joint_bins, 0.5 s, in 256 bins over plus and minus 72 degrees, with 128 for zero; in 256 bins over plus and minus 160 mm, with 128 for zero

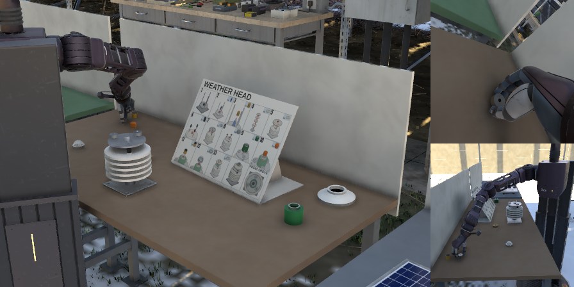R joints 69 42 -102 55 54 -29 56, 630 -333 15, 3 -1 -100, 97 -24 4, 21, tips 12 20 105, 20 53 106, 5 54 106, -9 33 56, -18 33 50. Torso joints 756. Base. Camera -1670 -152 791, 91 -22 -36, -24 -97 -1

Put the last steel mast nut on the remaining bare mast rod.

134 137 131 147 120 114 139 13 129 136 126 127 124 127 128 123 127 128 128 125 129 128 125 128 128 128 128
